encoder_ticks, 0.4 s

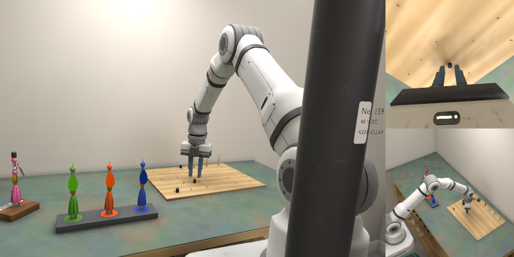R joints 4 48 83 0 49 32, 684 -39 47, 0 -1 -100, -57 -82 0, 24. Torso joints 496. Base. Camera -245 342 376, 92 -36 -15, -35 -93 6
2088,2593,2997,2044,2602,2410,24,496,0,0,2048

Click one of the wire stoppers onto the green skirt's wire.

2088,2610,3000,2043,2581,2410,24,496,0,0,2048
